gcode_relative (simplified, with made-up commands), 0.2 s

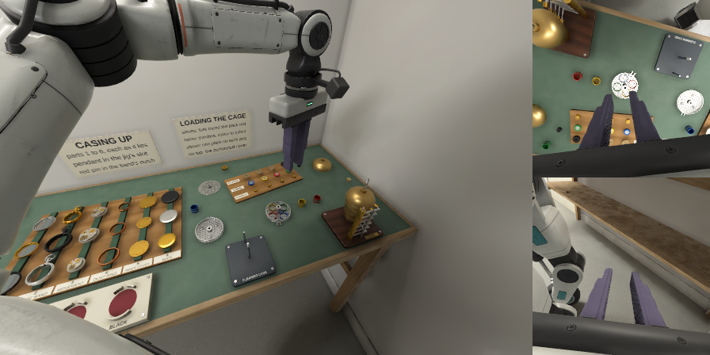R 243 -161 702, 13 88 -46, 99 -14 0, 30. L 542 109 1085, 0 0 -100, -89 46 0, 26. Base. Camera 149 31 1361, 72 28 -64, 36 -93 0

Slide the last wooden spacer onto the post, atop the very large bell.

M100 (base) 10.4 0.0 -0.8
